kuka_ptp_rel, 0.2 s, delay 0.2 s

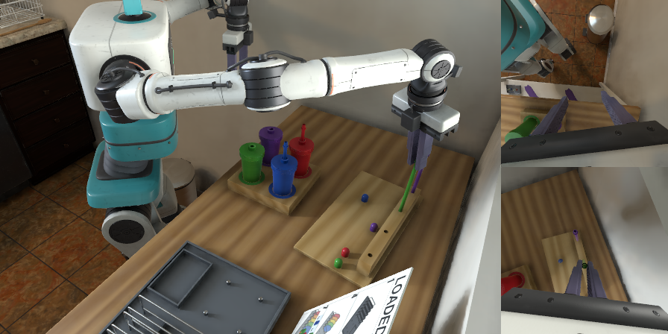R joints 106 29 -112 33 -66 81 -17, 679 -368 1059, 23 8 -97, 31 -95 0, 12. L joints 94 42 -75 124 -77 103 -124, 340 145 1043, 0 0 -100, 48 88 0, 82. Torso joints 384. Base. Camera 190 -978 1578, 13 77 -62, 99 -16 1

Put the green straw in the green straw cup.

R: PTP_REL {A1 0.23, A2 -0.13, A3 0.04, A4 -0.21, A5 -0.01, A6 0.32, A7 -0.04}
R: GRIP(0.1)
